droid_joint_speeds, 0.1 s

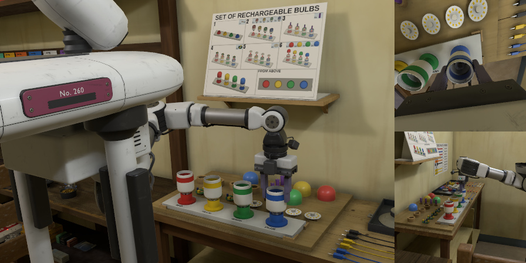R joints -35 104 87 112 76 88 -77, 660 -168 918, 0 0 -100, 0 -100 0, 57. Torso joints 579. Base. Camera -325 -634 1378, 78 58 -23, 58 -81 -6

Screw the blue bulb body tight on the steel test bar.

[0.01, -0.15, -0.10, -0.01, 0.07, 0.12, 2.01, 0.53, 0.000, 0.000, 0.000, 0.00]
